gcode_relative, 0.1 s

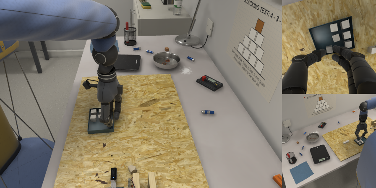R 651 -61 46, -1 -1 -100, -1 100 -1, 19, tips 0 -21 176, 15 20 178, -15 20 178. Base. Camera 888 -632 613, -17 78 -60, 98 21 0

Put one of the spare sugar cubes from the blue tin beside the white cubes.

G91 G1 X0.0 Y0.1 Z-1.1 A0.0 B0.0 C0.0 S10.0
M100 (thumb) 0.0 2.2 0.0
M100 (index) 0.0 -1.8 0.0
M100 (middle) 0.0 -1.1 0.0
